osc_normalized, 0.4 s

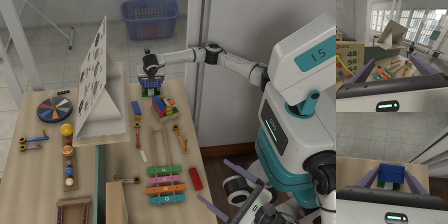R 519 -574 51, -5 -50 -86, -100 9 0, 95. L 413 179 268, 58 -81 -7, -74 -56 38, 128. Base. Camera 650 701 1165, -12 -68 -72, -99 17 0

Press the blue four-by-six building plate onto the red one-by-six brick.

[0.018, -0.030, -0.003, 0.000, 0.000, 0.000, -0.32, 0.000, 0.000, 0.000, 0.000, 0.000, 0.000, -1.00, 0.000, 0.000, 0.000]
